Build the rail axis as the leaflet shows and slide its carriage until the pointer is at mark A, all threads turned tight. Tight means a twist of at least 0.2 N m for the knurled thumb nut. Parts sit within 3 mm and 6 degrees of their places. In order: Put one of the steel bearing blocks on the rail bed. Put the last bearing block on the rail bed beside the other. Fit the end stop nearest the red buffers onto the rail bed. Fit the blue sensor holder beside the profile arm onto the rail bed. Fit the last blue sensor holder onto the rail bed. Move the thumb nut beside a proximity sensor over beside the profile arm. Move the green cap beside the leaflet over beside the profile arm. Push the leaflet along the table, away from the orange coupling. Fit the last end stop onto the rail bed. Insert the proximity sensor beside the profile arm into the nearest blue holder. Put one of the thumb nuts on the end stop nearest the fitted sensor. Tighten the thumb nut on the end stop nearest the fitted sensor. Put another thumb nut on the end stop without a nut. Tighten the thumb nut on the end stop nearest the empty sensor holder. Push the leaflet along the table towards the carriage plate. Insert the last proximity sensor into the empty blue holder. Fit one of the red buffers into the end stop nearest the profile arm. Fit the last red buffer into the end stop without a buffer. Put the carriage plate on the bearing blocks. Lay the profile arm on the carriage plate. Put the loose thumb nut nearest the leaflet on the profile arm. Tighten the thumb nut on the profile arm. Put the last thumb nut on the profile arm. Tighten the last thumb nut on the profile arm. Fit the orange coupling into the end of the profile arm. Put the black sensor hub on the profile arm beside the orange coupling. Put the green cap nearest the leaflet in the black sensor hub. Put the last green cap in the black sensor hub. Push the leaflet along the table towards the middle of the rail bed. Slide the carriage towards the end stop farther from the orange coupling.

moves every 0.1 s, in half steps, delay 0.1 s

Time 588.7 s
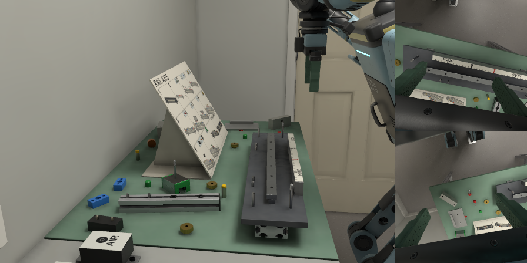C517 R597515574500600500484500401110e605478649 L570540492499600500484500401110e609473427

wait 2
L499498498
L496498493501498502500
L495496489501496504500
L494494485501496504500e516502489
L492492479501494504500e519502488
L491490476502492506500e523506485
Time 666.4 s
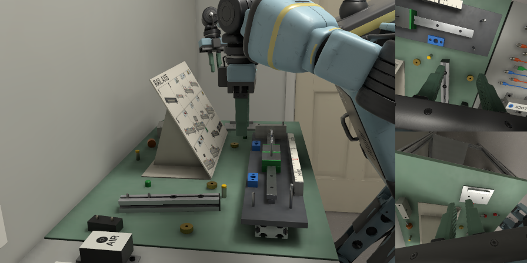C517 R516547637508596472596501529016e587510646 L520550429500600501483500401054e567519373

R537500479507500502500e543498519 L488526531500506500500
R559502468512500505500e566500526 L482544551500510500500
R576504459516500506500 L476556567501512502500
R588504451518500505500 L472564575501514502500
R591502448518500505500 L469568578500514500500
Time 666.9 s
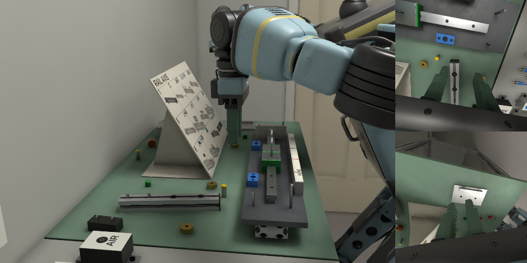C517 R527548630505598481595501530016e599510651 L516559440499600500477500403042e559520377

R587502449518500505500 L469570580500514500500e437510548
R580502453518500505500 L472568581501516502500
R565502464514500504500 L473564577501514502500
R545502476509500502500 L473562571502514499500
R521500487 L478548554502510499500
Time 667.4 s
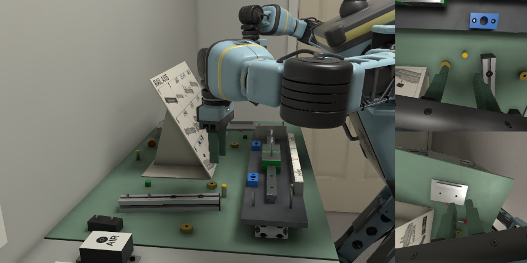C517 R549549618499600498595501530016e615514655 L508577461499600500464500407042e541524391

L486532537501506502500
L492514517
hold
hold
L500500500
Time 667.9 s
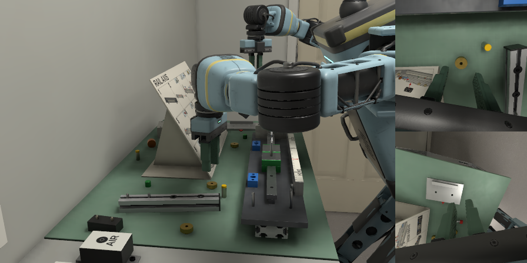C517 R552549617500600499595501530016e616515655 L505585469499600500459500409042e535527398

hold
L500510500
L502528499499502498500
L502542499
L500546500
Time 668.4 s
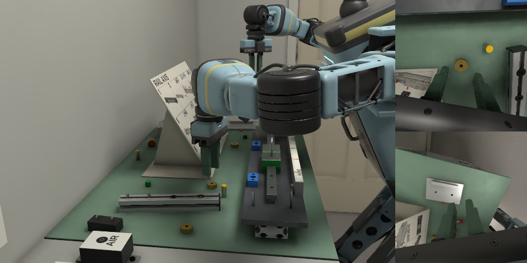C517 R552549617500600499595500530016e616515655 L505589469500600500458500409042e535528398

L498540501
L500532500
L501520502e499502498
L502510501
L500502500
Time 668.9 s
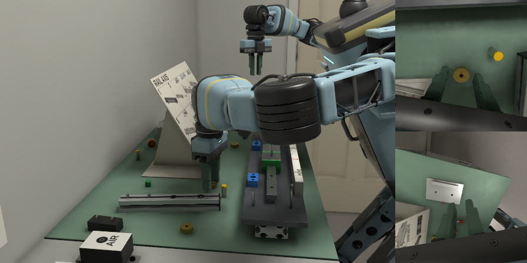C517 R552549617500600499595500530016e616515655 L505597469500600500458500409042e535532399

hold
L500500500500500500460
L500500500500500500460
L500500500500500500461
hold
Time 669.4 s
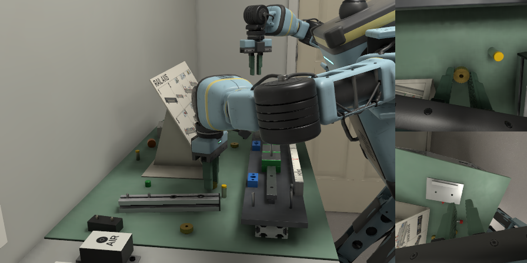C517 R552549617500600499595500530016e616515655 L505597469500600500458500409025e535532399

hold
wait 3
L491486484500482500500
L479472464500462500500
L465454439500440500500
L458444421500426500500
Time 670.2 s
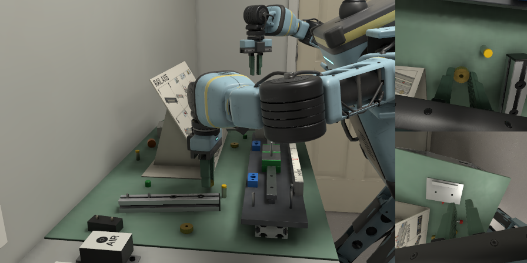C517 R552549617500600499595500530016e616515655 L502593464500600500476500403024e537531397

L451446410500424500500
L447460405500432500500
L443486400500454500500e529488471
L443510398500476500500
L443528406
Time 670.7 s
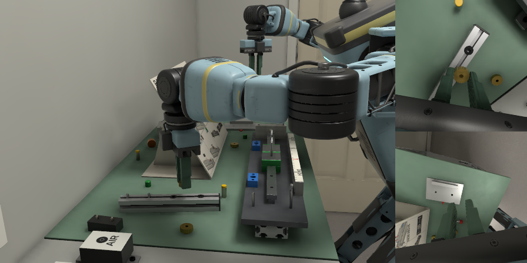C517 R552549617500600499595500530016e616515655 L488584438500600501532501405024e545527387

L448536422498498501500
L457540454
L466536483
L480522497
L492508502
